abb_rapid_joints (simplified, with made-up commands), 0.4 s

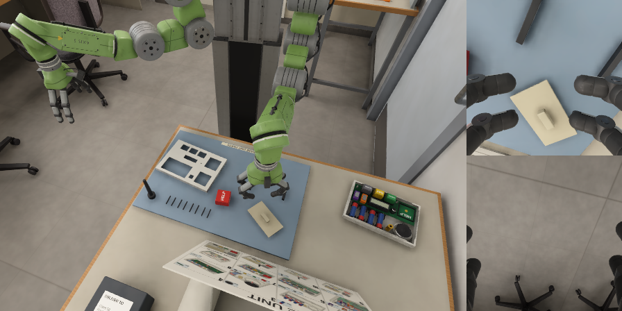R joints 52 -17 96 37 112 158 54, 336 -522 946, 0 0 -100, 99 11 0, 126, tips 18 -74 147, 18 74 147, -18 74 147, -18 -74 147. L joints -7 -10 71 51 58 -146 -8, 510 144 863, 0 1 -100, -28 96 1, 46, tips 18 31 130, 18 -31 130, -18 -31 130, -18 31 131. Torso joints 667. Base. Camera 922 139 1579, -59 -12 -80, -19 98 0
T_ROB_R: MoveAbsJ [52.0,-17.4,96.4,37.5,111.8,157.6,53.6], v10, fine, tool0;
T_ROB_R: g_MoveTo 126.1;
T_ROB_R: Set_thumb [18.4,-73.8,146.7];
T_ROB_R: Set_index [18.4,73.7,146.7];
T_ROB_R: Set_middle [-18.4,73.7,146.7];
T_ROB_R: Set_ring [-18.4,-73.7,146.7];
T_ROB_L: MoveAbsJ [-7.2,-9.8,70.5,50.9,58.2,-145.9,-8.2], v10, fine, tool0;
T_ROB_L: g_MoveTo 46.3;
T_ROB_L: Set_thumb [18.4,31.3,130.3];
T_ROB_L: Set_index [18.4,-30.9,130.4];
T_ROB_L: Set_middle [-18.4,-30.9,130.4];
T_ROB_L: Set_ring [-18.4,31.0,130.7];
Set_torso [666.6];
Set_base [0.0,0.0,0.0];

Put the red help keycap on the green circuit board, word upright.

T_ROB_R: MoveAbsJ [52.0,-17.5,96.5,37.5,111.8,157.6,53.6], v10, fine, tool0;
T_ROB_R: Set_middle [-18.4,73.6,146.7];
T_ROB_L: MoveAbsJ [-18.6,0.9,63.5,45.2,55.2,-141.4,-13.5], v300, fine, tool0;
T_ROB_L: Set_index [18.4,-31.0,130.3];
T_ROB_L: Set_middle [-18.4,-30.7,130.3];
T_ROB_L: Set_ring [-18.4,30.8,130.6];
Set_base [0.0,-0.1,0.0];
